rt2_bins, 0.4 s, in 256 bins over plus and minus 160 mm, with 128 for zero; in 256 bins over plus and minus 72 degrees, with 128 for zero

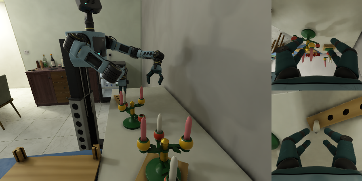R 254 54 106, 0 0 -100, -23 97 0, 36, tips 19 -26 131, 19 26 131, -19 26 131, -19 -26 131. L 517 22 235, -10 -56 -82, 98 -19 1, 70, tips 18 43 131, 19 -43 131, -19 -43 131, -19 43 131. Base. Camera 584 -953 532, -20 92 -35, 98 20 -2

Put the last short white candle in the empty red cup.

0 128 128 125 128 128 128 210 128 133 128 128 122 128 128 123 128 128 132 128 128 128 128 128 128 128 94 128 128 128 128 128 128 128 128 128 128 128 128 128 128 128
